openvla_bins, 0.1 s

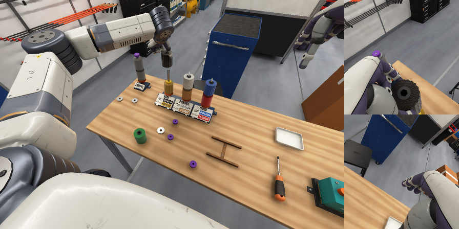R 361 -170 383, 0 63 78, 43 -70 57, 96, tips 15 -12 123, 21 106 124, 4 106 125, -13 107 122, -28 104 102. L -29 -300 674, 32 38 87, 63 60 -49, 34, tips 14 -13 124, 15 -77 125, 7 -45 63, -10 -42 56, -22 -41 51. Base. Head 25 51. Camera 645, 0 -63 -78

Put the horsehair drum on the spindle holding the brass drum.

128 128 128 128 128 128 255 128 128 128 128 128 128 128 128 128 128 128 128 128 128 128 129 130 131 128 128 128 49 128 128 128 128 128 128 128 128 128 128 128 128 128 128 128 128 128 128 128 128
